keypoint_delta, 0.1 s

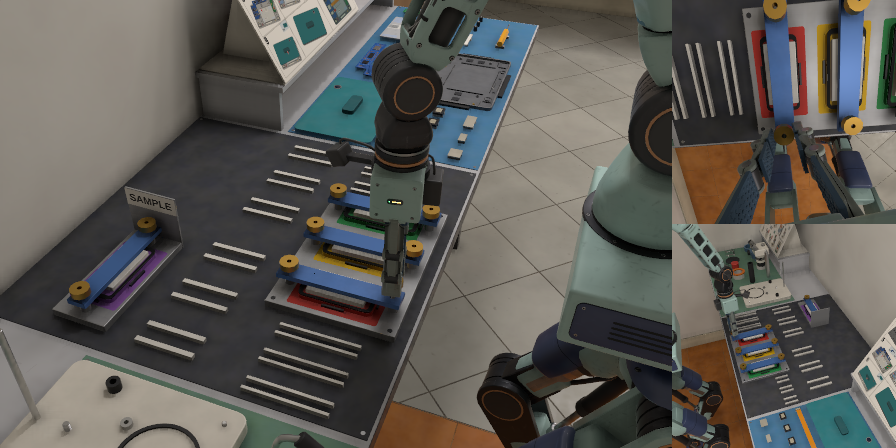R 77 612 674, 0 100 0, 19 0 98, 27. Base. Camera 1477, 0 62 79, 100 0 0

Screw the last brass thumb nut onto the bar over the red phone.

R501503501503501507499501491
